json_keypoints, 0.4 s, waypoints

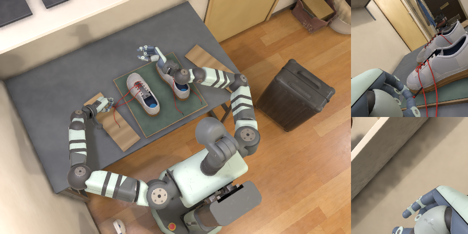R 599 0 1167, 44 89 14, 90 -44 0, 9, tips 12 24 105, 13 54 106, 5 36 63, -8 34 56. L 562 194 885, -5 -41 -91, -54 78 -31, 0, tips 15 -39 90, 15 -49 91, 6 -38 53, -8 -36 47. Base. Camera -30 280 2260, 27 -23 -94, -51 -86 6
{"right": {"points": [546.7, -106.6, 1151.1, 586.0, 6.6, 1167.3, 611.9, -6.1, 1167.4], "thumb": [12.5, 23.8, 104.9], "index": [12.8, 54.4, 105.7], "middle": [5.1, 36.1, 62.7], "ring": [-8.4, 33.7, 55.6]}, "left": {"points": [568.0, 242.6, 995.0, 556.3, 201.6, 882.3, 567.1, 186.1, 888.6], "thumb": [14.8, -38.8, 90.2], "index": [15.3, -49.3, 90.9], "middle": [5.5, -37.9, 52.9], "ring": [-8.2, -35.7, 47.3]}, "base": [0.0, 0.0, 0.000]}

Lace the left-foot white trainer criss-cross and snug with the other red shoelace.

{"right": {"points": [546.7, -106.6, 1151.1, 586.0, 6.5, 1167.3, 612.0, -6.2, 1167.3], "thumb": [12.5, 23.9, 104.9], "index": [12.7, 54.3, 105.7], "middle": [5.0, 35.9, 62.4], "ring": [-8.4, 33.8, 55.0]}, "left": {"points": [585.0, 255.0, 1024.5, 573.8, 187.2, 925.6, 588.1, 175.8, 933.8], "thumb": [15.8, -44.3, 86.6], "index": [16.3, -43.8, 88.3], "middle": [5.5, -37.2, 53.4], "ring": [-8.2, -35.0, 47.9]}}
